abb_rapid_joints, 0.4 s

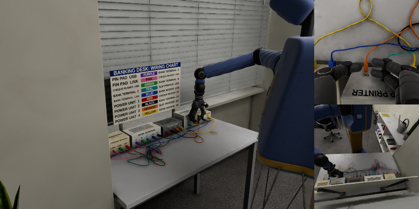R joints 92 74 -108 103 -72 -6 52, 649 -609 55, 5 -2 -100, 41 91 0, 20, tips 0 -22 159, 15 21 160, -15 21 160. Torso joints 738. Camera 118 1081 721, 44 -85 -29, -89 -45 -2
MoveAbsJ [91.8,74.4,-108.1,102.6,-71.7,-5.7,51.7], vmax, fine, tool0;
g_MoveTo 20.4;
Set_thumb [0.0,-22.1,158.7];
Set_index [15.2,20.5,160.2];
Set_middle [-15.2,21.0,160.4];
Set_torso [738.5];

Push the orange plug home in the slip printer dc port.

MoveAbsJ [90.0,74.2,-108.4,102.3,-69.8,-6.5,51.4], vmax, fine, tool0;
g_MoveTo 20.5;
Set_thumb [0.0,-22.0,158.8];
Set_index [15.2,20.9,160.2];
Set_middle [-15.2,20.8,160.4];
